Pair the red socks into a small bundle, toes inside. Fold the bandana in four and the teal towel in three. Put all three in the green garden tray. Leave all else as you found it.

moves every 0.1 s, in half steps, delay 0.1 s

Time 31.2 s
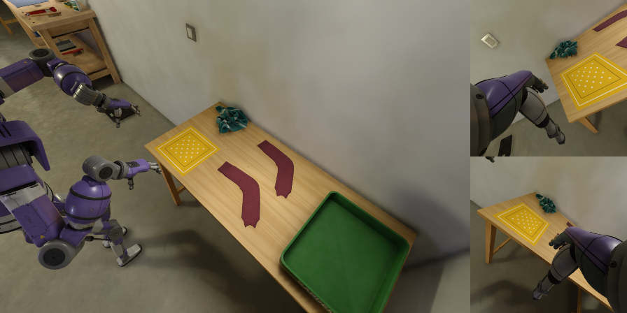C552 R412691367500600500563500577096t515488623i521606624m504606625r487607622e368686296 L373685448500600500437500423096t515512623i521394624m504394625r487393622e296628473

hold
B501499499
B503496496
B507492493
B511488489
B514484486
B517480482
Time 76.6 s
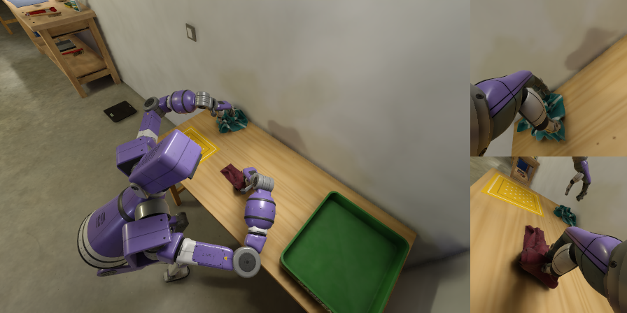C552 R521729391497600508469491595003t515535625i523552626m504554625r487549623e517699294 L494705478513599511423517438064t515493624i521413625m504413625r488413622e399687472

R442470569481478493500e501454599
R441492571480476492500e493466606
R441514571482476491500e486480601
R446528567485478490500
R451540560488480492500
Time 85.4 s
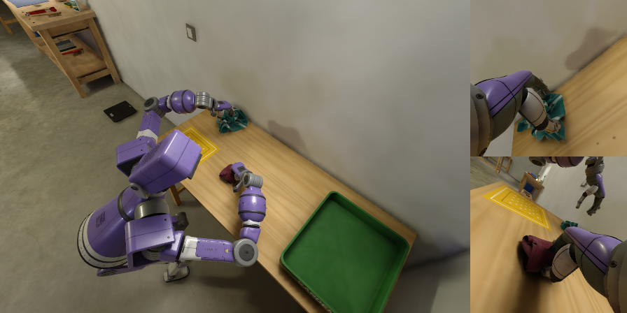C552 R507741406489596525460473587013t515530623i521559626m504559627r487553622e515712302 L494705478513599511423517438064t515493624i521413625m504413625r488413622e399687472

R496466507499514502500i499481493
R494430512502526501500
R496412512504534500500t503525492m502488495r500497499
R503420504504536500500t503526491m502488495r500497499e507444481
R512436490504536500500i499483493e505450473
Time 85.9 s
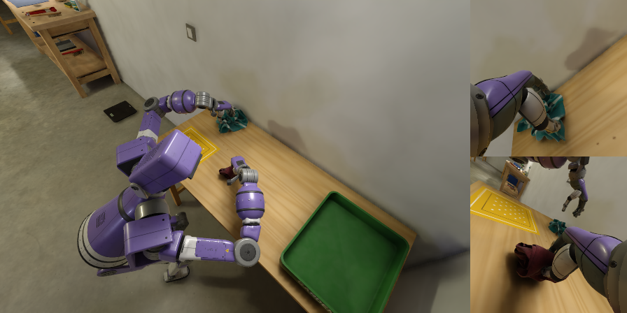C552 R507727408493596528478472593012t514529624i521557626m504557627r487551623e517706301 L494705478513599511423517438064t515493624i521413625m504413625r488413622e399687472

R516448481504538500500m501487494r501496499
R520458474504540500500i499483493
R524462472503540499500t505527491
R524464472502540501500
R524462472502540501500
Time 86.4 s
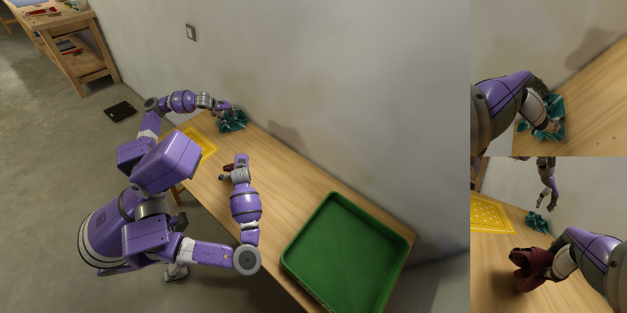C552 R512715402505595531510469594011t512529624i522555625m505556627r487551623e517696293 L494705478513599511423517438064t515493624i521413625m504413625r488413622e399687472

R524462472502538501500i498483493
R524462472503540499500t506528490m499487494
R526466471503540499500
R530468468503540499500m500486494r501493497
R534472459503540499500t508529490e494476486
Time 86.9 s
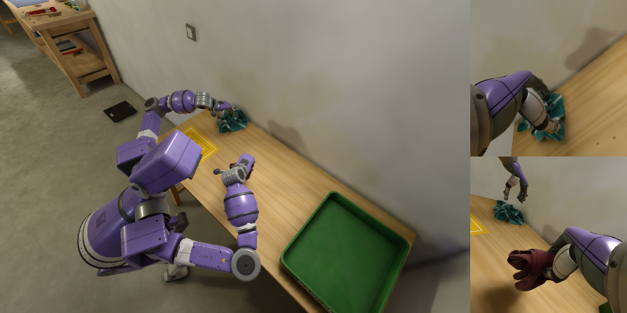C552 R519705395516594530543466584011t510529624i521554625m503556627r487550623e516690289 L494705478513599511423517438064t515493624i521413625m504413625r488413622e399687472

R541476451503540499500e491474478
R549484444501540498500
R557492437501540498500i499484494
R562496431501540498500
R562498428499538497500
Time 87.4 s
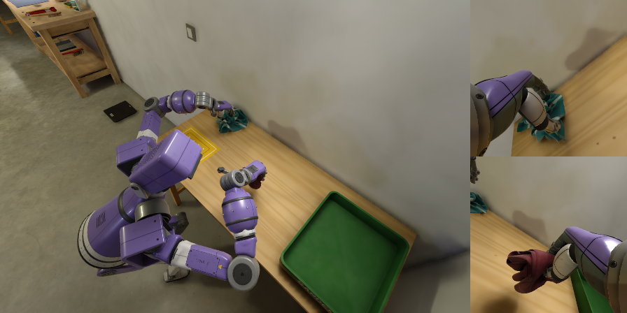C552 R532701380526593524569464563010t509529624i521553626m504555627r487549623e514686282 L494705479513599511423517438064t515493624i521413625m504413625r488413622e399687472

R564498427499540497500t509530490i499484493m501486494e488498467
R566496428499542497500i499484493e489494474
R564496427501540498500e488496471
R564498427502540496500t510531490i500484493
R564498427500540496500
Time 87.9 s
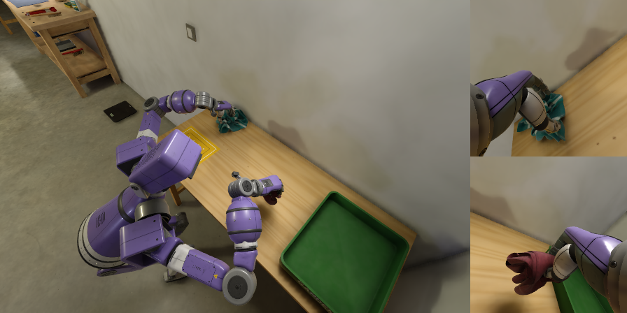C552 R550700361535593514586463534010t507528624i518552625m505554628r487549623e511685274 L494705479513599511423517438064t515493624i521413625m504413625r488413622e399687472

R565496430499540497500m500487493
R565496430501540498500
R566498428501540498500e496498494
R563498429500540496500t511533490e497494496
R558496435500536496500m501487494e500498500
